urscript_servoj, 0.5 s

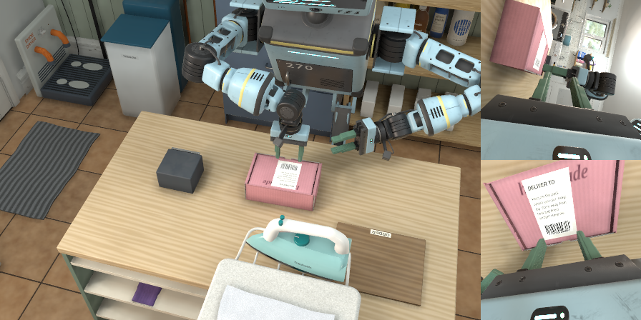R joints 134 14 -102 99 -80 79 -99, 468 -6 111, 1 0 -100, 3 -100 0, 60. L joints 122 73 -122 138 -78 -20 -124, 432 130 156, 53 -84 -7, 4 -6 100, 38. Torso joints 334. Base. Camera 1638 224 1363, -65 -22 -73, -28 96 -4
servoj([2.3453, 0.2438, -1.7799, 1.7328, -1.3950, 1.3842, -1.7217]) # right
rq_move(116) # right
servoj([2.1341, 1.2720, -2.1297, 2.4146, -1.3569, -0.3559, -2.1671]) # left
rq_move(167) # left
set_torso([0.334])
set_base([0.000, 0.000, 0.0000])

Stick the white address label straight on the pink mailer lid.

servoj([2.4647, 0.5077, -1.7234, 1.9247, -1.2998, 1.4833, -1.7902]) # right
servoj([2.1364, 1.2736, -2.1277, 2.4146, -1.3572, -0.3530, -2.1641]) # left
rq_move(116) # left
set_torso([0.333])
set_base([0.000, 0.000, -0.0001])
